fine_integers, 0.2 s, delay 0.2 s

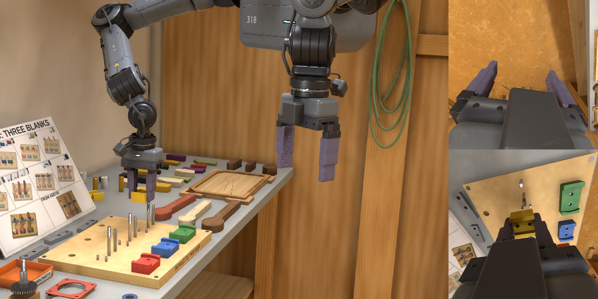R 293 -235 981, 0 0 -100, -56 83 0, 39. L 317 378 1194, 0 0 -100, 0 -100 0, 94. Base. Camera 1069 1159 1456, -58 -78 -22, -81 59 4
29308,-23454,98142,-9240,29990,-34,3912,31745,37814,119403,-31398,-10,-4,9400,0,0,0

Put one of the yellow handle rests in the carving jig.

29488,-22594,92696,-9434,29937,-46,0,31709,37800,119385,-31413,-9,-1,9400,-6,-7,-2
